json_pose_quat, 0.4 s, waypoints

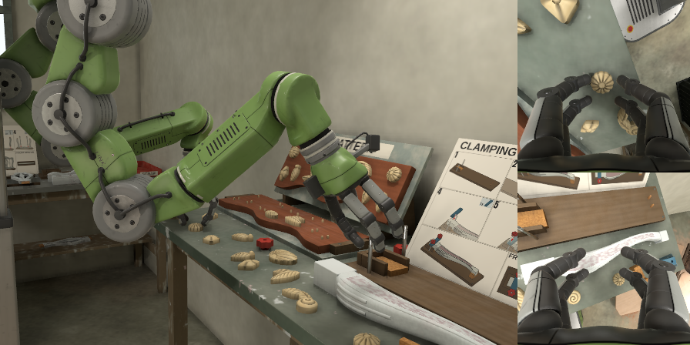R 428 -437 142, 46 -32 -83, -25 -94 22, 50, tips 18 -33 146, 18 33 147, -18 33 147, -18 -33 147. L 374 163 28, 0 0 -100, -87 49 0, 36, tips 19 26 147, 18 -26 147, -18 -26 146, -18 26 146. Base. Camera -114 -1001 371, 49 85 -17, 87 -50 2
{"right": {"position": [0.428, -0.437, 0.142], "rotation": [0.141, 0.951, -0.095, 0.258], "gripper": 0.050, "thumb": [0.018, -0.033, 0.146], "index": [0.018, 0.033, 0.147], "middle": [-0.018, 0.033, 0.147], "ring": [-0.018, -0.033, 0.147]}, "left": {"position": [0.374, 0.163, 0.028], "rotation": [0.002, -0.503, 0.864, 0.000], "gripper": 0.036, "thumb": [0.019, 0.026, 0.147], "index": [0.018, -0.026, 0.147], "middle": [-0.018, -0.026, 0.146], "ring": [-0.018, 0.026, 0.146]}, "base": [0.000, 0.000, 0.000]}

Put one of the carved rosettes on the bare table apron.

{"right": {"rotation": [0.140, 0.951, -0.095, 0.258], "gripper": 0.049, "thumb": [0.018, -0.033, 0.147], "index": [0.018, 0.032, 0.147], "middle": [-0.018, 0.032, 0.147], "ring": [-0.018, -0.032, 0.147]}, "left": {"position": [0.375, 0.163, 0.014], "ring": [-0.018, 0.026, 0.147]}}
